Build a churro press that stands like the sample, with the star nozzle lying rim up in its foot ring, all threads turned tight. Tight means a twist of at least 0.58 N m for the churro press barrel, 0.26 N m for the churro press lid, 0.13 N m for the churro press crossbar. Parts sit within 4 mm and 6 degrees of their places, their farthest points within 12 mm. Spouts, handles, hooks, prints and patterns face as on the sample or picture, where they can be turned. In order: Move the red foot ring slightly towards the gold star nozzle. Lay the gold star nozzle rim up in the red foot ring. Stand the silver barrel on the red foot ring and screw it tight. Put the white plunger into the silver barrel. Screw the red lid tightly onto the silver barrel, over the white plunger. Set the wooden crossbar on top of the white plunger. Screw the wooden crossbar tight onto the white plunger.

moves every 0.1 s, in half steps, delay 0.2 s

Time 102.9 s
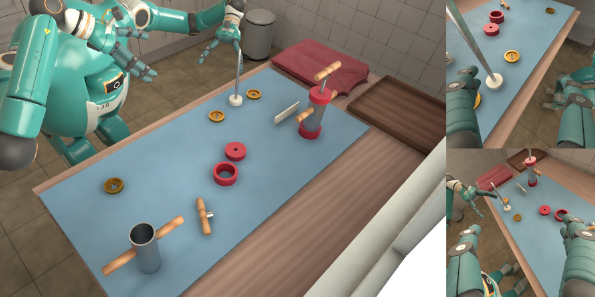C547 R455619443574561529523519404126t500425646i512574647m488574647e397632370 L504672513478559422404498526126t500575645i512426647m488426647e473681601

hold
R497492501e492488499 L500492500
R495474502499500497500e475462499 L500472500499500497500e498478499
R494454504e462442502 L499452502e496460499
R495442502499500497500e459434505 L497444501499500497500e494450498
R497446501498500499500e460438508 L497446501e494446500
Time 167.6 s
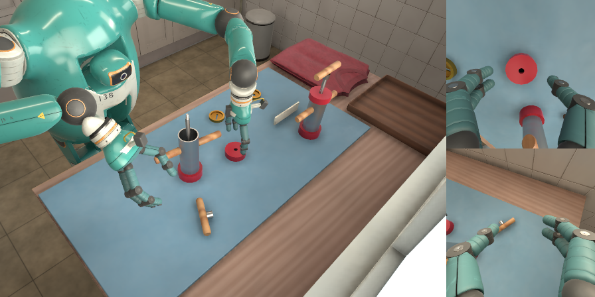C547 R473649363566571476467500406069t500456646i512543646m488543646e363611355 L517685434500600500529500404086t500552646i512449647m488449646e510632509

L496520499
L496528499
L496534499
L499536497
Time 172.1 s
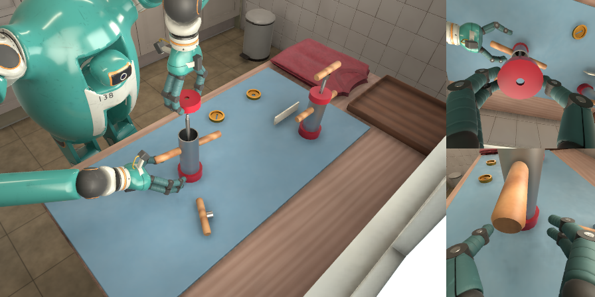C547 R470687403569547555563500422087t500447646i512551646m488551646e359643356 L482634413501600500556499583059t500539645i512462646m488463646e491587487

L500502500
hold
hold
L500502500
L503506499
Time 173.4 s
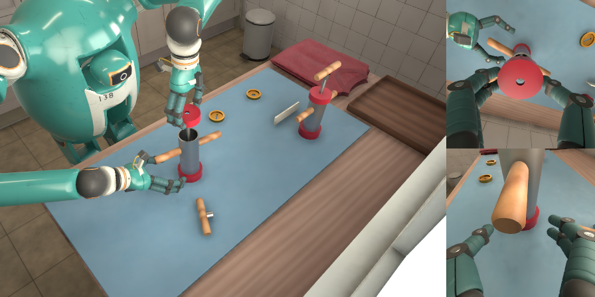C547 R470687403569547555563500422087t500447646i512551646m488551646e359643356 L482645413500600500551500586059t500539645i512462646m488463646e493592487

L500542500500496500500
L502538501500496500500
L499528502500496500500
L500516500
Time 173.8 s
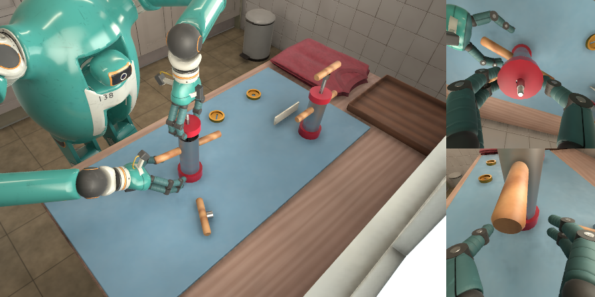C547 R470687403569547555563500422087t500447646i512551646m488551646e359643356 L482654413500600500549500587059t500539645i512462646m488463646e495596487

L502508501
hold
L500500500
hold
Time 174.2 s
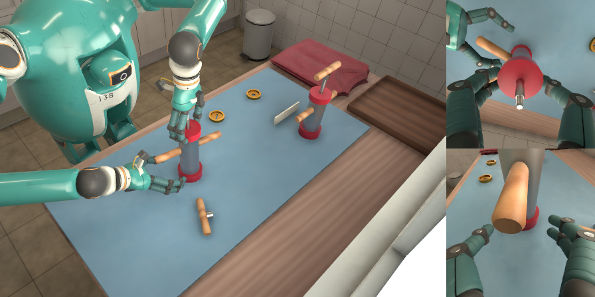C547 R470687403569547555563500422087t500447646i512551646m488551646e359643356 L482656413500600500548500588059t500539645i512462646m488463646e496597487

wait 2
L500502500
L500506500
L500510500
L498512499
L498514499
L500512500
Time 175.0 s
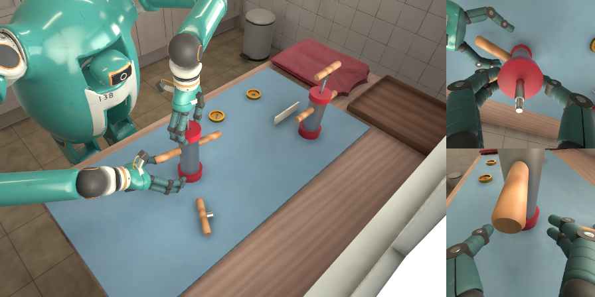C547 R470687403569547555563500422087t500447646i512551646m488551646e359643356 L482658413500600500548500588059t500539645i512462646m488463646e496598487

L500510500
L500508500
hold
L500510500502498501500
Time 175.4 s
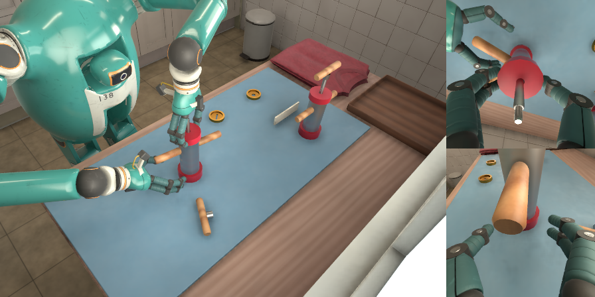C547 R470687404569547555563500422087t500447646i512551646m488551646e359643356 L482660413500600500548500588059t500539645i512462646m488463646e496599487

hold
hold
L501512498500548500500
L501514498501594498500
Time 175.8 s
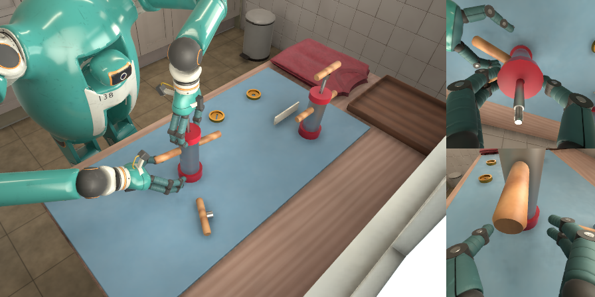C547 R470687404569547555563500422087t500447646i512551646m488551646e359643356 L482660413500600500547500588059t500539645i512462646m488463646e496599487

L501514498501610498500
L501514498503614499500
L500514500503614499500
L500514500501614498500
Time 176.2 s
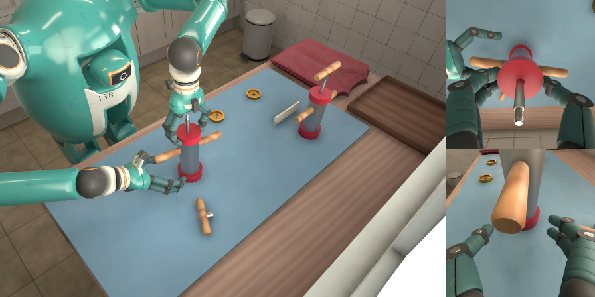C547 R470687404569547555563500422087t500447646i512551646m488551646e359643356 L482660413500600500591500542059t500539645i512462646m488463646e497602486

L500514500501612498500
L500514500501614498500
L502514501501612496500
L502516501501612496500
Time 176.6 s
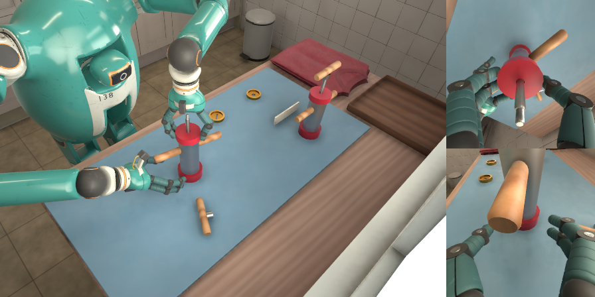C547 R470687404569547555563500422087t500447646i512551646m488551646e359643356 L482660413500600500591500459059t500539645i512462646m488463646e497604486

L502516501501614498500
L503514499499612497500
L503516499499614497500
L503516499499612497500
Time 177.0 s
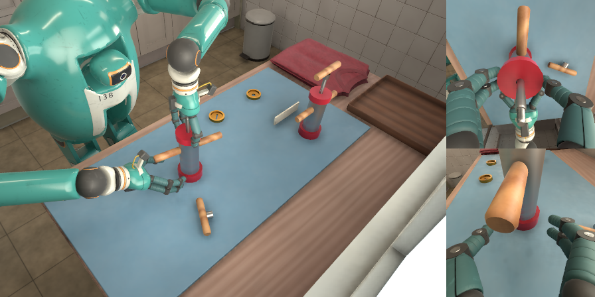C547 R470687404569547555563500422087t500447646i512551646m488551646e359643356 L482660413500600500530500405059t500538645i512462646m488463646e498606486

L503516499499612497500
L503516499498612499500
L504516500500614500500
L504516500500614500500
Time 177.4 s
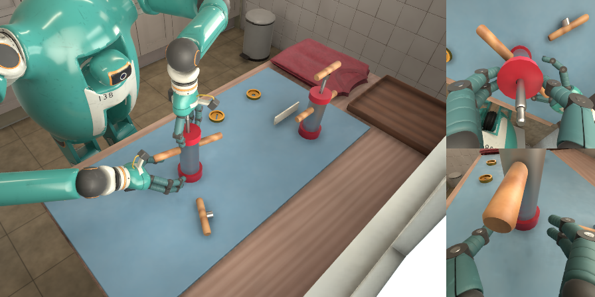C547 R470687404569547555563500422087t500447646i512551646m488551646e359643356 L481660413501600500449500414059t500538645i512462646m488463646e498608486

L503516499498612499500
L503516499499612502500
L503516499500614500500
L503516499500614500500
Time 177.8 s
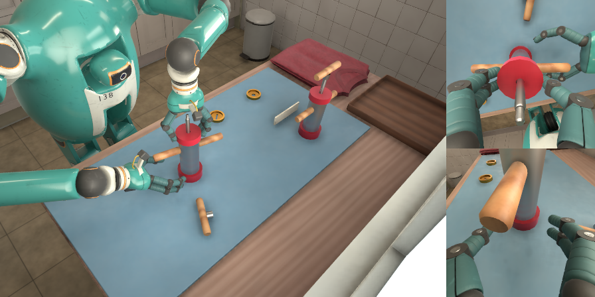C547 R470687404569547555563500422087t500447646i512551646m488551646e359643356 L482660413501600499402501481059t500538645i512462646m488463646e498610486

L503516499502612501500
L503516499502612501500
L503516499502612501500
L501516498502612501500
